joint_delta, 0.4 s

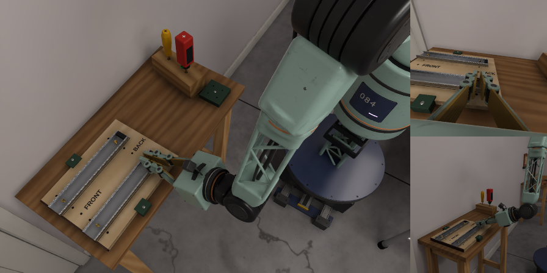R joints 5 61 111 76 -64 -8, 795 -358 53, 20 -89 -41, -98 -21 -2, 7. Torso joints 147. Base. Camera 973 46 907, -35 -35 -87, -70 71 0

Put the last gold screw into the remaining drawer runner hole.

R498503499501500501498 B500500500
